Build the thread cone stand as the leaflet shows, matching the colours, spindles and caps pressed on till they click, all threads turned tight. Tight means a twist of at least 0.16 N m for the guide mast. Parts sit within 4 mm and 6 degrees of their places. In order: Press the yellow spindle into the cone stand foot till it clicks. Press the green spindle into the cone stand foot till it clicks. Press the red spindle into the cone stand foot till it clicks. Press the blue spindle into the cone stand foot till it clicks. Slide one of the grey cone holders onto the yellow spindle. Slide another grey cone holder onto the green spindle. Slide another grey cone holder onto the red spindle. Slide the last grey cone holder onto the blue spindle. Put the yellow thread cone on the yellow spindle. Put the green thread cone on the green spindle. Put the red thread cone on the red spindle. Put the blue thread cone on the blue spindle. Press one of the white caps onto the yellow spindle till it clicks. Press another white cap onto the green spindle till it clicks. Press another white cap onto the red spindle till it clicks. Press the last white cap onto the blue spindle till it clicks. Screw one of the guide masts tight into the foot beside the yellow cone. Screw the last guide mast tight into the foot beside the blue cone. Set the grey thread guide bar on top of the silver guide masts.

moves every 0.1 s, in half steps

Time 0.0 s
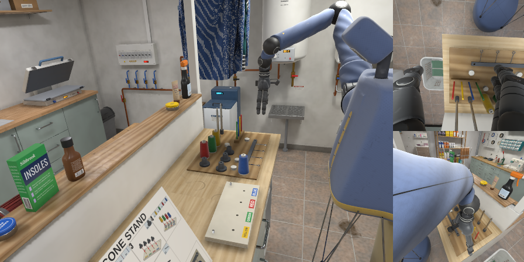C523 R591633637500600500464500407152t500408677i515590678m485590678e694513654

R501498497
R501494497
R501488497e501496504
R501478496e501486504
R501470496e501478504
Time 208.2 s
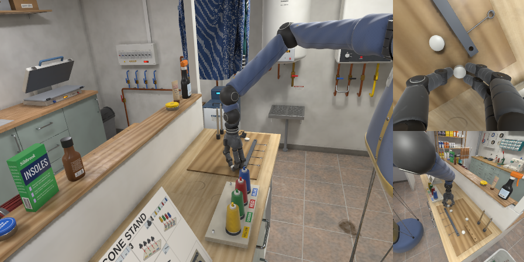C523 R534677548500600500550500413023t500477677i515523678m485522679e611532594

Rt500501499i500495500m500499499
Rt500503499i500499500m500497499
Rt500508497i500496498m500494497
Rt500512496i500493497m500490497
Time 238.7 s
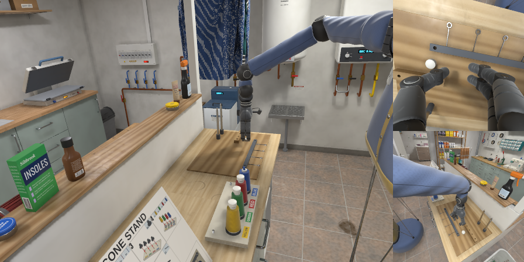C523 R560666610500600499476499403042t500467677i515531678m485532679e655528603

R522524600502516501500
R516516572504512501500
R513510545504508501500
R506502522503506500500
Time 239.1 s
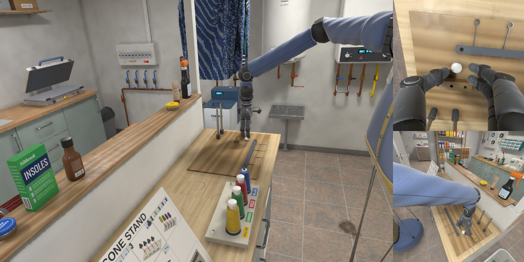C523 R564670627500600500467500406042t500467677i515531678m485532679e655529603

R502498507
R500496497502500501500
hold
hold
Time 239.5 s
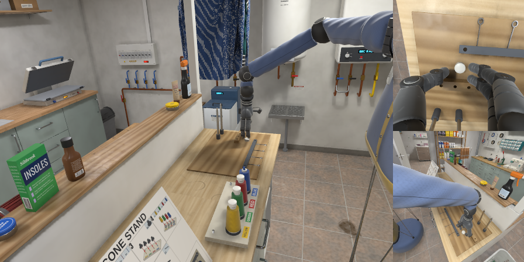C523 R565671628500600500466500406042t500467677i515531678m485532679e656529603

hold
R502506497t500505500i500495500m500495500
R504516495i500494500m500494500
R504524498t500505500i500494500m500494500
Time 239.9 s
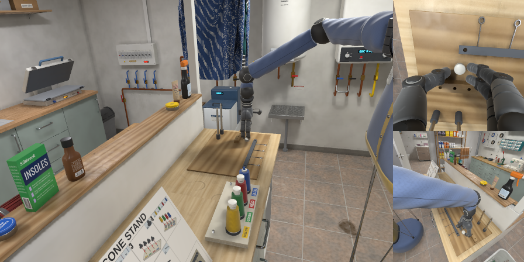C523 R565673628500600500466500406033t500472677i515527678m485528679e655530603

R502524497t500505500i500494500m500494500
R502516497t500505500i500494500m500494500
R500508497t500505500i500494500m500494500
Rt500505500i500494500m500494500
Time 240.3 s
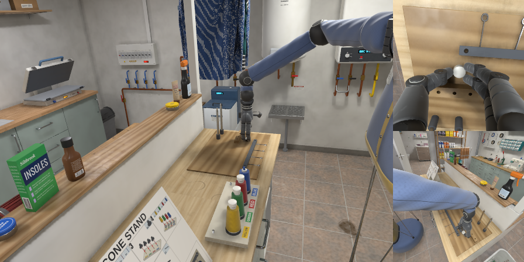C523 R565677628500600500466500406021t500477677i515520679m485521679e654532603

Rt500501500i500498500m500494500
Rt500503499i500497499m500497499
Rt500508497i500494497m500495497
Rt500511496i500492497m500493497
Rm500493497
Rt500511496m500492497
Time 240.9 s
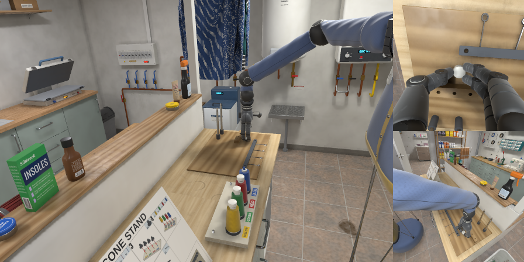C523 R565677628500600500466500406018t500478676i515519678m485519678e654532603

hold
R502494497i500492497
R502492497
R501480496t500511496
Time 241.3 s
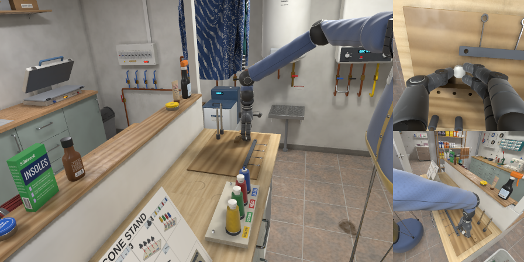C523 R565677628500600500466500406018t500478676i515518678m485519678e654532603

R498466489500498500500m500492497
R494452468500494500500t500512496
R490444440500490500500e506480502
R485444408500484500500e502478501
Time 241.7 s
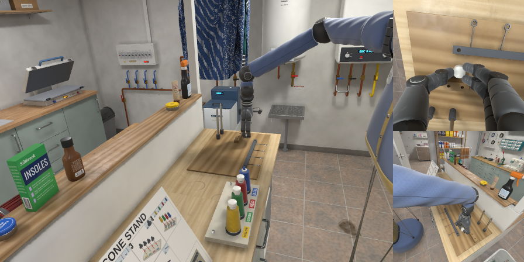C523 R564668622499600501469500405018t500479676i515518678m485519678e657529603

R478448383498478499500
R474456369498476499500
R475462365498474499500
R475466365498474499500e462486497
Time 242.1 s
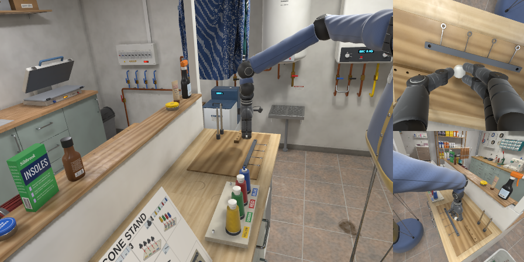C523 R558659596499600501486501401018t500479676i515518678m485519678e656526603

R477468365498474499500e452482496
R476466363498474499500
R476466363498474499500
R476468363498474499500e432490491
